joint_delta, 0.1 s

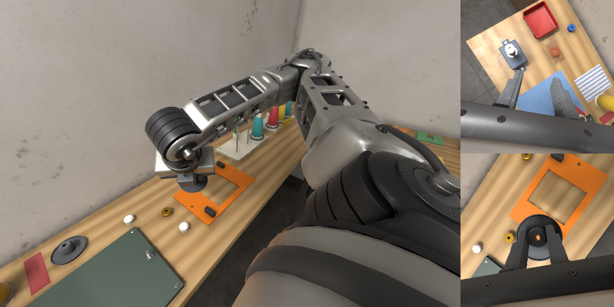R joints 109 59 -108 138 -110 98 123, 367 -266 934, 35 -35 -87, -71 -71 0, 26. L joints 128 78 -112 133 -102 100 96, 367 356 1002, 33 33 -88, 70 -71 0, 42. Torso joints 353. Base. Head -52 36. Camera 94 -69 1241, 50 -64 -59, -79 -62 0

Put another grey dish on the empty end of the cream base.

R500499500499500500500490 L473508490471465446425500 B500500500
